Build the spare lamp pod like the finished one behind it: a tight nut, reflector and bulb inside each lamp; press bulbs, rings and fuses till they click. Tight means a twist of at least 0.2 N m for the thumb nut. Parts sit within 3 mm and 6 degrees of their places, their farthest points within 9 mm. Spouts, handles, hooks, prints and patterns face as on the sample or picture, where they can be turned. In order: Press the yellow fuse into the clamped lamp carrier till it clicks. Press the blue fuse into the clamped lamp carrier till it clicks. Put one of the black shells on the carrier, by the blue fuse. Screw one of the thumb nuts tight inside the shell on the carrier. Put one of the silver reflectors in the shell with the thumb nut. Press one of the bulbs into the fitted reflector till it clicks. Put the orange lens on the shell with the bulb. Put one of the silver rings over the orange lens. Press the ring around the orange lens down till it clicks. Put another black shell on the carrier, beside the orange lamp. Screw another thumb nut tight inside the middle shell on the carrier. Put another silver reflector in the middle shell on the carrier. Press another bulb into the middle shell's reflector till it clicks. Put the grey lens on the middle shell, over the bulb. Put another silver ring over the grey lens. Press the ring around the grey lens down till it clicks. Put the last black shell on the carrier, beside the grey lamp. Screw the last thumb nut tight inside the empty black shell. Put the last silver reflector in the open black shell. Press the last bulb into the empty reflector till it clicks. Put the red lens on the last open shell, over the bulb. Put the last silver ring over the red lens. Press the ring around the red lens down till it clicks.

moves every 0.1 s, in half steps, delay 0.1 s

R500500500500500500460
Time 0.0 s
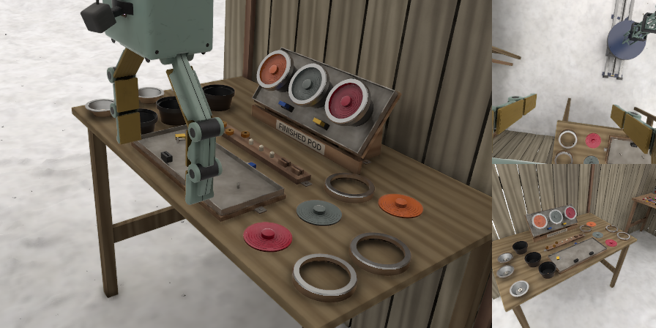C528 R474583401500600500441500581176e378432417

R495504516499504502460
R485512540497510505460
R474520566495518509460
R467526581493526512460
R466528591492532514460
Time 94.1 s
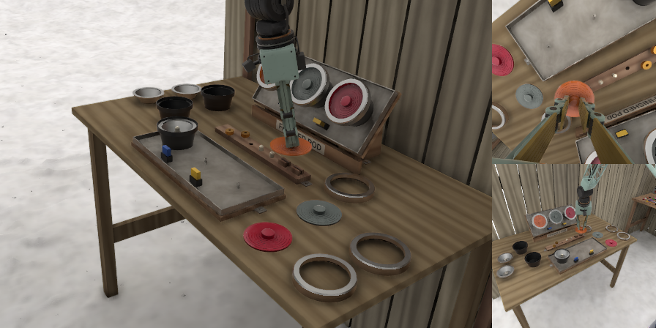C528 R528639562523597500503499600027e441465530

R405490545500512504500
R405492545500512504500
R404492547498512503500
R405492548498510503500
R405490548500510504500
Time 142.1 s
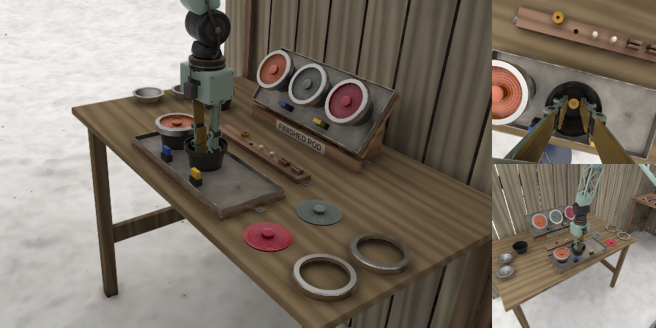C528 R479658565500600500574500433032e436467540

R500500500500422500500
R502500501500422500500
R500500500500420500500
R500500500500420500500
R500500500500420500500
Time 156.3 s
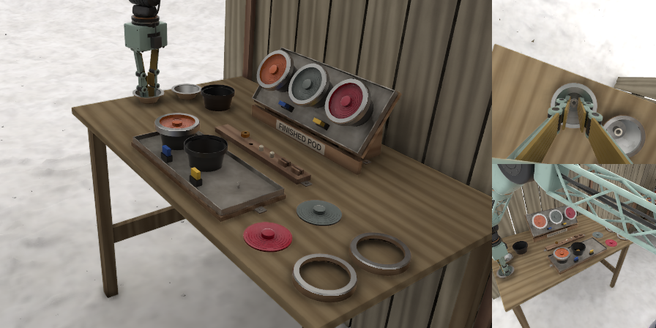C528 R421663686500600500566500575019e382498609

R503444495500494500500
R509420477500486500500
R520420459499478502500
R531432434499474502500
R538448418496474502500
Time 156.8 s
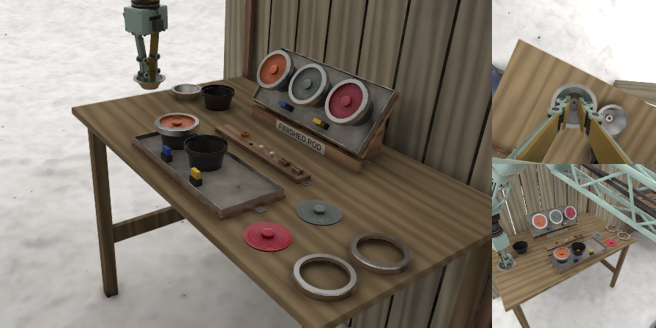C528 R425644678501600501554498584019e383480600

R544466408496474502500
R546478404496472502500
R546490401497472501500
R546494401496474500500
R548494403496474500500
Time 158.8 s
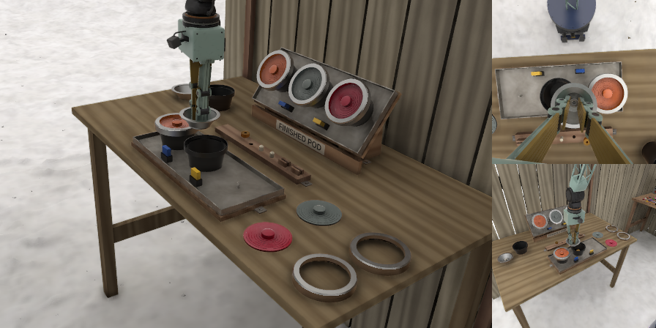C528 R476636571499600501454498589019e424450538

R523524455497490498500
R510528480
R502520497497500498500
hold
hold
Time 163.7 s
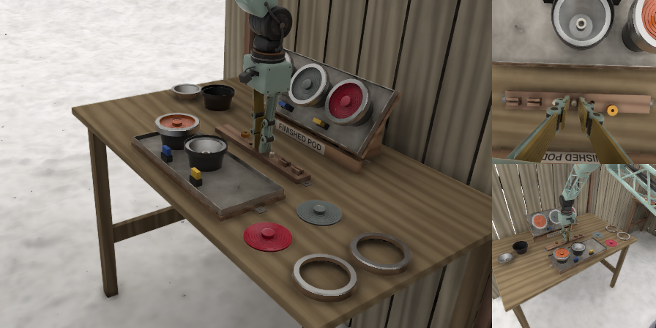C528 R517660590500600500450500587024e445492548

R500500500
R500500500500500500476
R500500500
hold
hold
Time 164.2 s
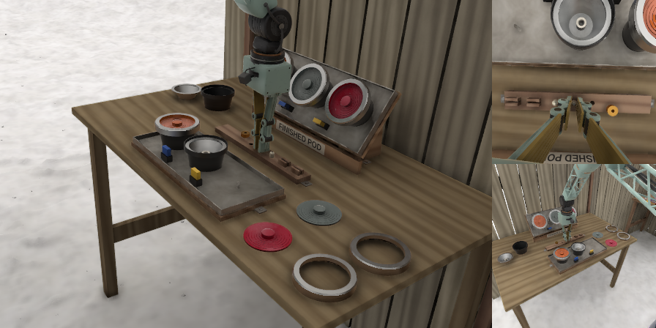C528 R517660590500600500450500587012e445491548

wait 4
R500496500
R500492500
R500488500
R500484500
R500482500
R500480500
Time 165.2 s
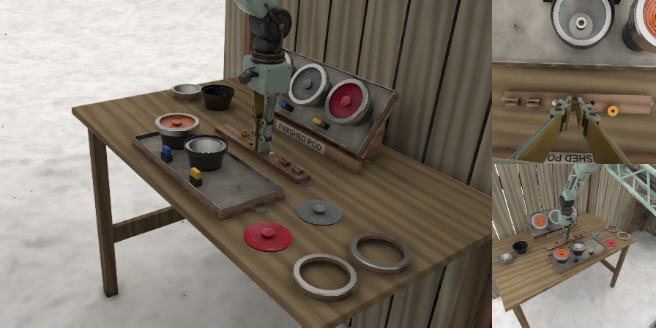C528 R517660590500600500450500587011e445491548

hold
hold
R500476500
R500474500
hold
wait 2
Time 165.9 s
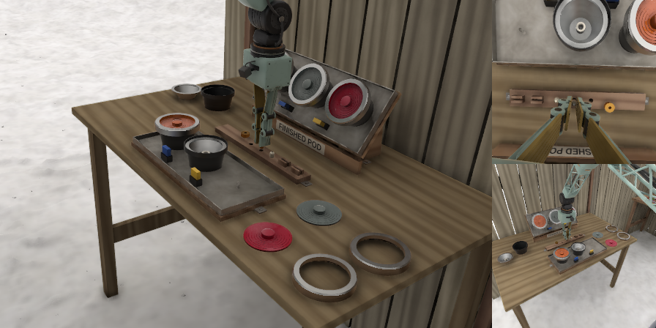C528 R517656590500600500450500587011e444489547

hold
R495474497
R485448491
R462432474
R440442461
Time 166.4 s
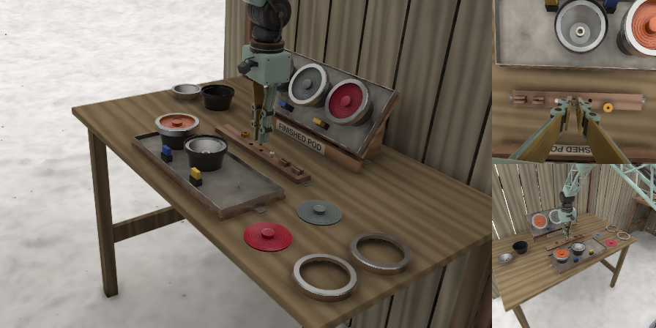C528 R514649588501600500450500587011e441479545

R422450448
R415460444
R409472442
R409478442
R416488446
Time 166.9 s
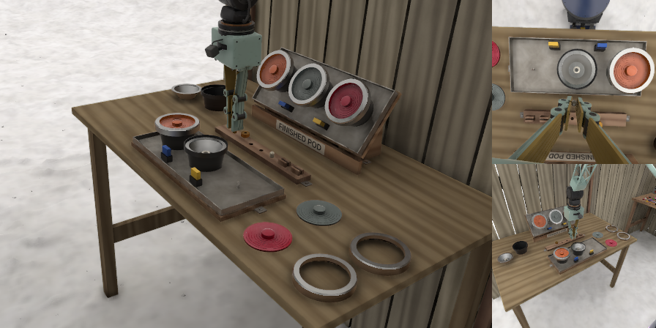C528 R492638574502600501450500587011e429456537

R429500452
R455518470
R479528488
R495522497
hold
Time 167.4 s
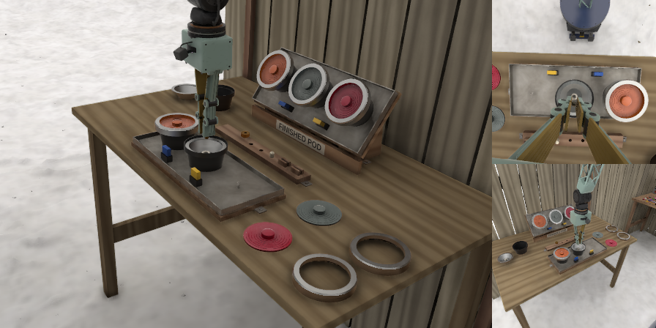C528 R479640565500600500450500587011e428453536

hold
R502500501
hold
hold
R500522500
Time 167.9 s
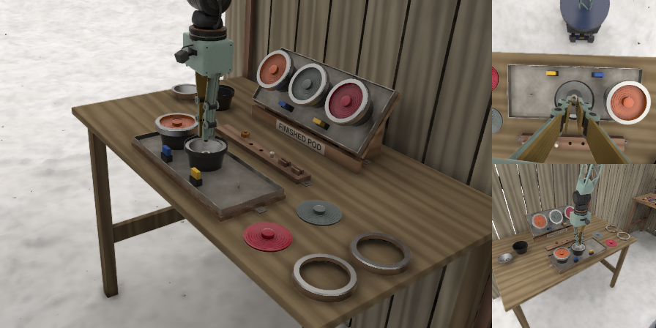C528 R479641565500600500450500587011e428453536

R500542500
R502544501
R500530500
R498520499
R498518499
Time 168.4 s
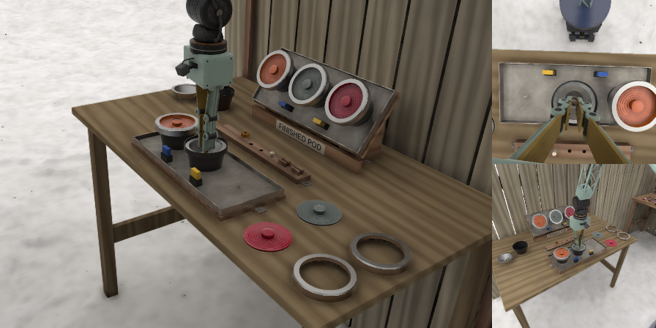C528 R479650565500600500450500587011e432460538

R500516500
R500516500
R500522500
R500526500
R500526500
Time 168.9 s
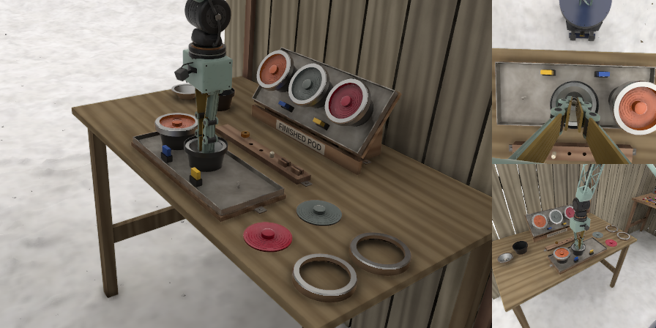C528 R479651565501600500450500587011e433461539

hold
hold
R500510500
R500498500
R500494500
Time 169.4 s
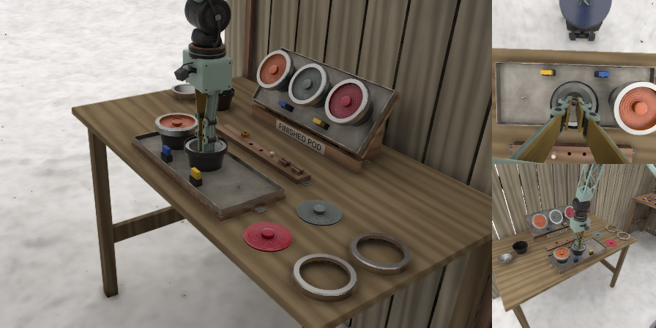C528 R479651565500600500450500587011e433461539

hold
hold
hold
R500502500
R500506500500500500510
R500506500500500500509
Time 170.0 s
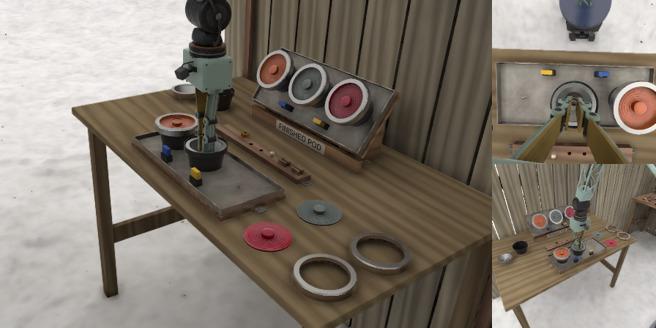C528 R479651565500600500450500587011e433461539

hold
hold
hold
hold
R500474500
R506452494500500500522
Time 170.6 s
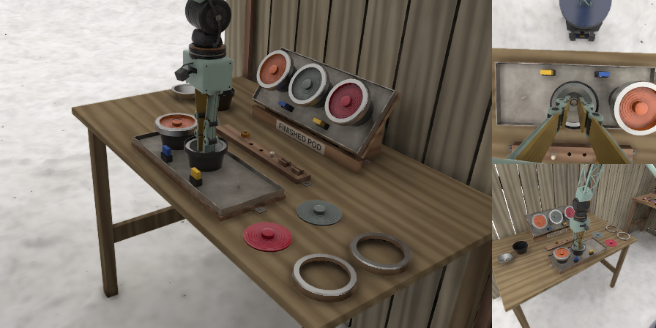C528 R479651565500600500450500587021e432460538

R531448476
R562466460
R577486446
R582498442
R586506440
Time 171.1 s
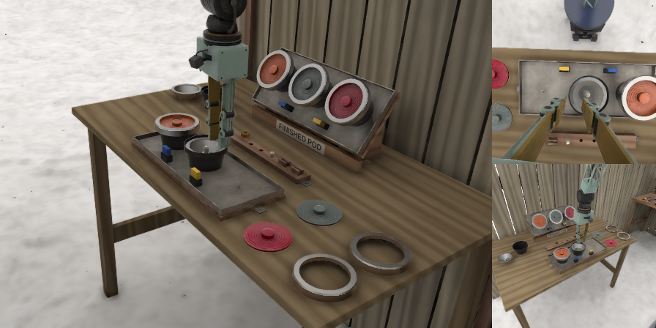C528 R492641556499600500450500587043e437458527

R586508440
R583510440
R583512440
R586512440
R586514440
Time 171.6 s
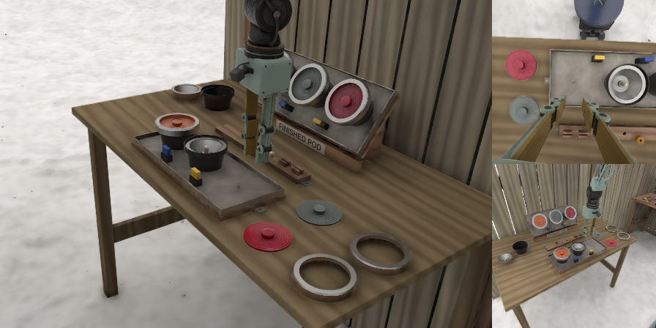C528 R515644540498600500450499587043e448468514

R583514440
R582514442
R585516441
R582520442
R571526449
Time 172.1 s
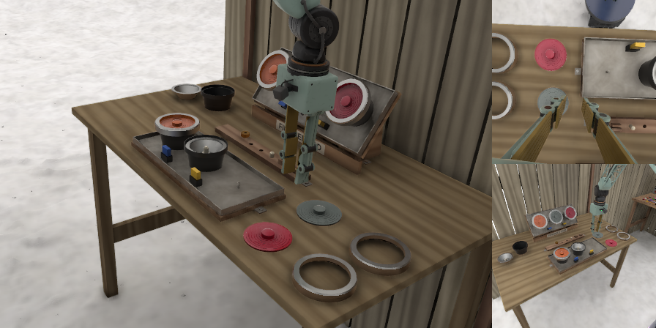C528 R539647523498600500450499587043e459482503

R557528460
R535532477
R515530490
R503518499
R501506503
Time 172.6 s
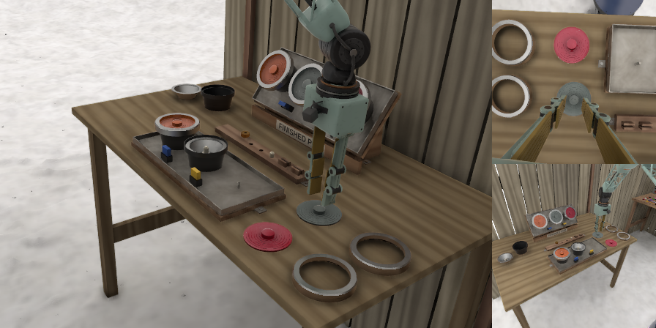C528 R549655516499600500450499587043e464492499

hold
hold
R498518499
R498534499
R500538500
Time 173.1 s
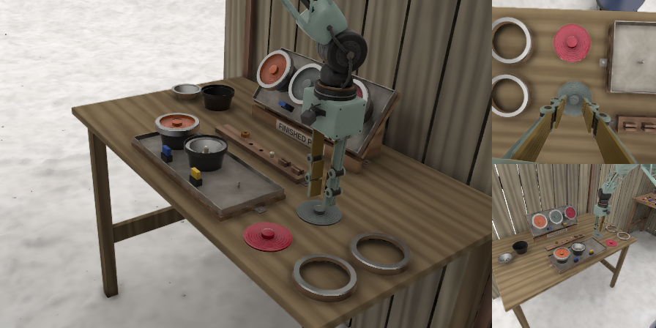C528 R549657516500600500450500587043e465494499

R502526501
R500512500
hold
hold
R500498500500500500460
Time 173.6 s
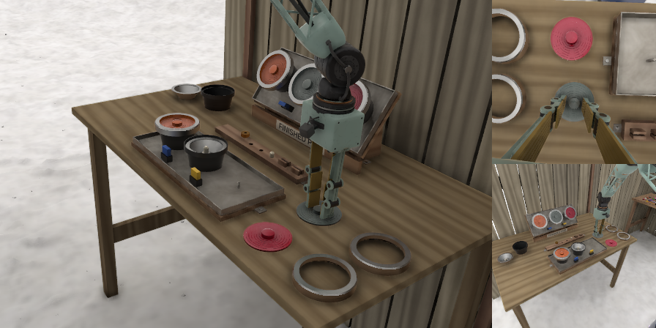C528 R549662516500600500450500587042e465496500

R500500500500500500460
R500500500500500500460
R500500500500500500461
hold
hold
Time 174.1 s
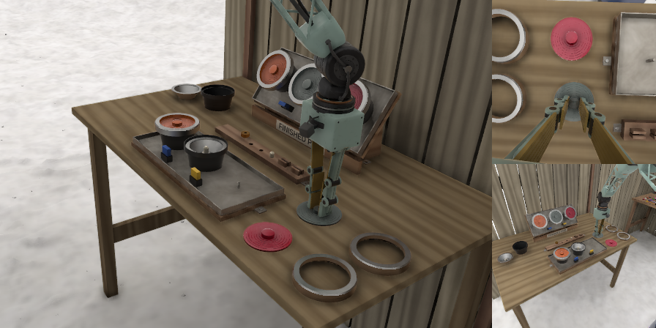C528 R549662516500600500450500587027e465496500

hold
hold
R499476502
R492448505
R472430518
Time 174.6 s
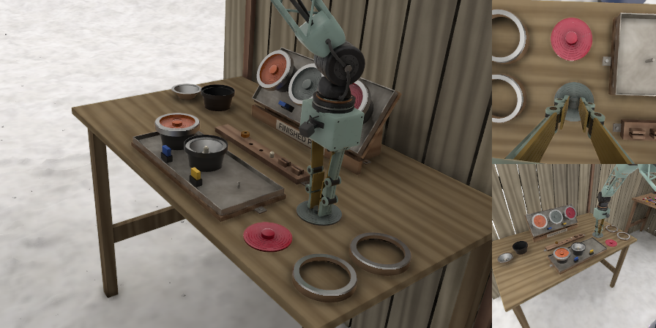C528 R549659516500600500450500587027e464491500

R453432535
R434444547
R423456554
R418470558
R416476561
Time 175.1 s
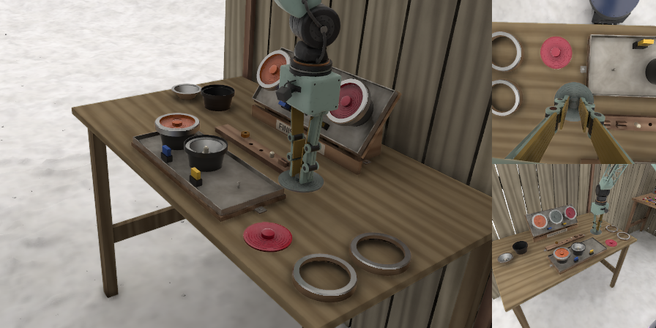C528 R533644527502600500450501587027e452471508

R414480560
R416484561
R416484561
R414484560
R414484560
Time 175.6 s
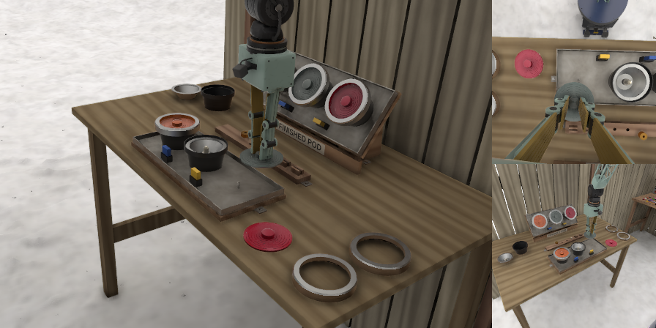C528 R509639544502600500450501587027e440459520

R414486560
R416488561
R416490561
R424498557
R435508545
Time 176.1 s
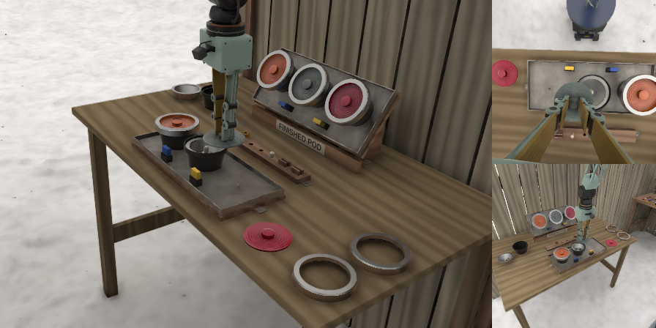C528 R486635560502600499450501587027e428450532

R460522527
R484526511
R498520503
hold
hold
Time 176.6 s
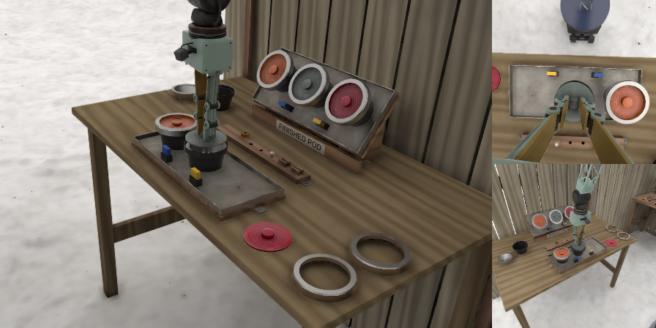C528 R479640565500600500450500587027e428453536

R500498500
R500502500
R500514500
R500526500
R500526500
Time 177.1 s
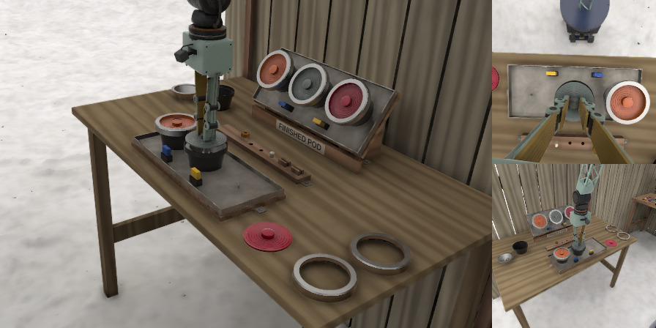C528 R479642565500600500450500587027e429455537

R500518500
hold
hold
hold
hold
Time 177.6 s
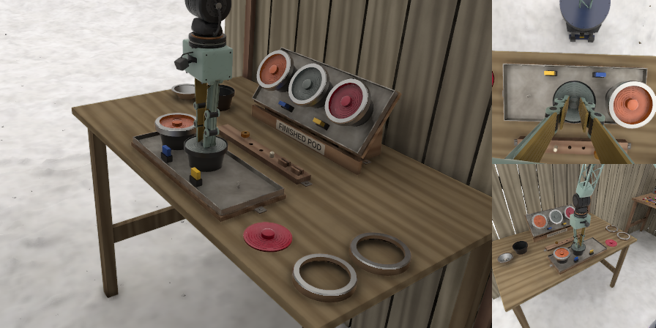C528 R479645565500600500450500587027e430456537

R500502500500500500511
hold
hold
hold
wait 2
R505472496
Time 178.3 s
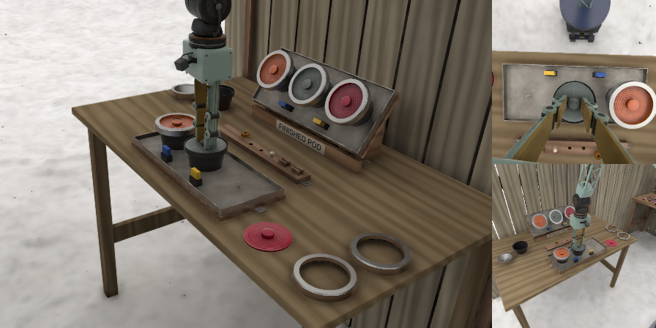C528 R479645565500600500450500587038e430457537

R513448489500500500540
R534442467500500500540
R558454446500500500540
R575470431501500503540
R580482427500500500540
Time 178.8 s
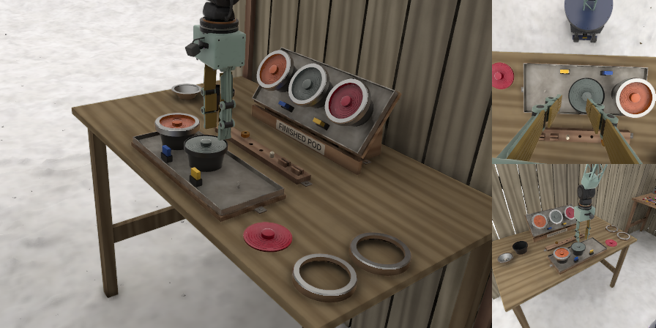C528 R490632555500600500450500586079e431450526

R582494426498500499540
R581498425498500499540
R582502423498500499534
R582502423
R582500426
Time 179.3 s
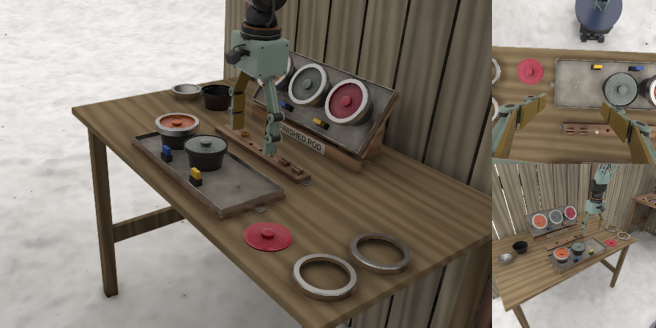C528 R513631534498600500450499586142e442456511

R582502426
R583502424
R581500425
R581500425
R582502426
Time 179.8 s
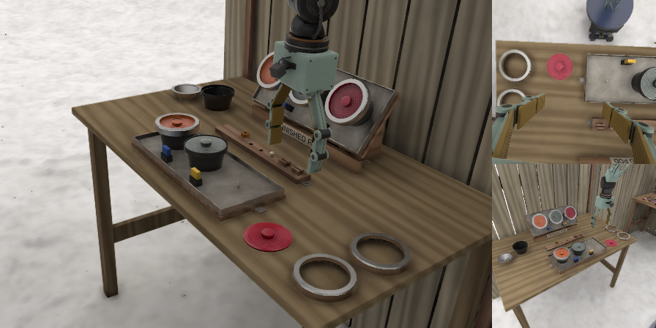C528 R535631514498600500450499586142e452466497

R582502426
R582502426
R582502426
R581508425
R580516427
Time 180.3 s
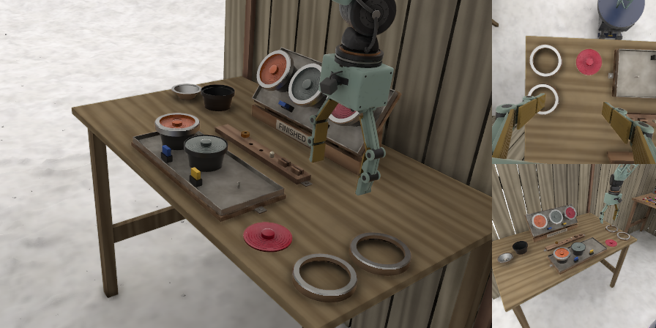C528 R558632493498600500450499586142e462481484

R579528428
R572552436
R562570449
R542582465
R523582481
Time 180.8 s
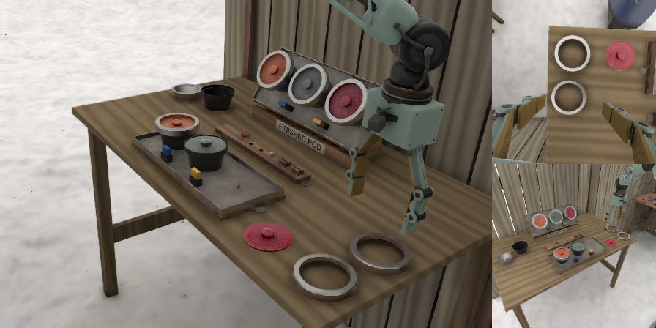C528 R575646477497600500450498586142e472508474

R510566495
R504544500
R501522503
hold
hold
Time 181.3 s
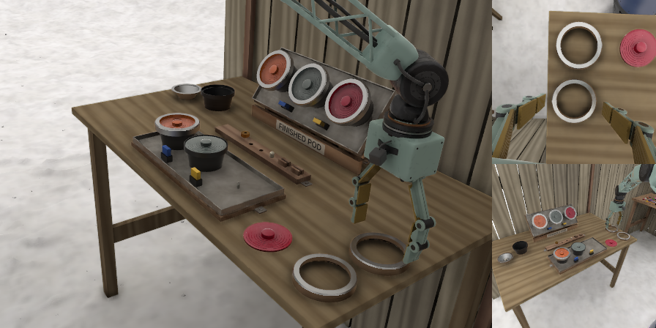C528 R576657476499600500450500586142e473515474

hold
R500520500
R500540500
R500546500
R500532500
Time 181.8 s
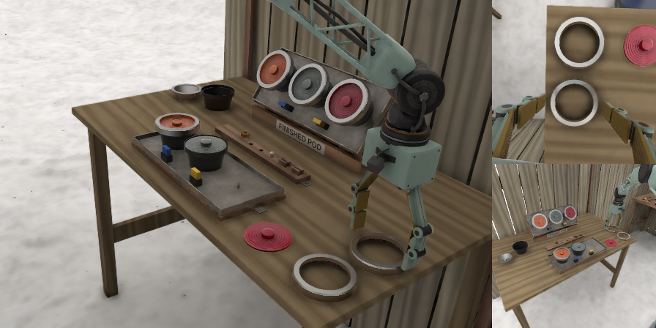C528 R576663476499600500450500586142e474520474

R502514501
hold
hold
R500500500501500498460
R500500500501500498460
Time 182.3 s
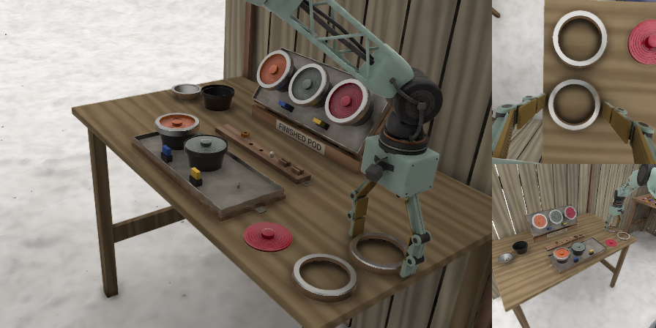C528 R576665476500600500450500586142e474521474

R500500500500500500460
hold
R500500500500500500460
R500500500500500500490
R500500500500500500490
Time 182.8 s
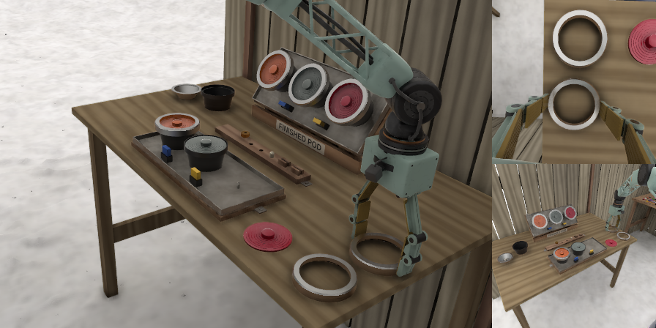C528 R576665476500600500450500586125e474521474

R500500500500500500490
hold
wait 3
R497476501
R493450508
R475430522
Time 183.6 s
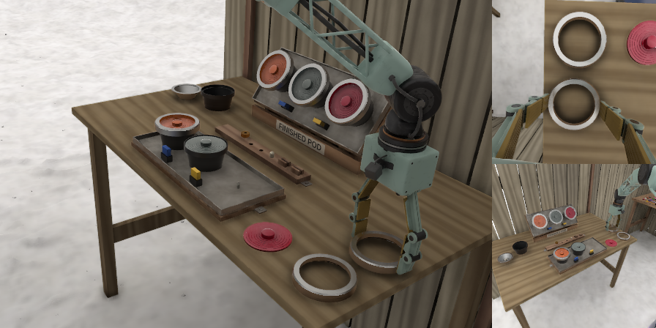C528 R576660477501600500450500586124e473515474

R456434541
R440444557
R431458563
R426474568
R422480570
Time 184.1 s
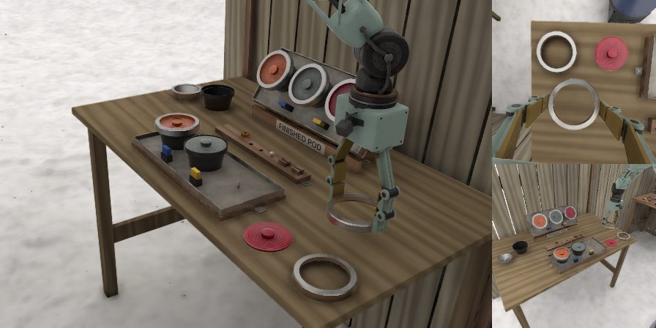C528 R560647492502600500450501586124e465489484

R421484572
R424486571
R424488571
R424488571
R421488572
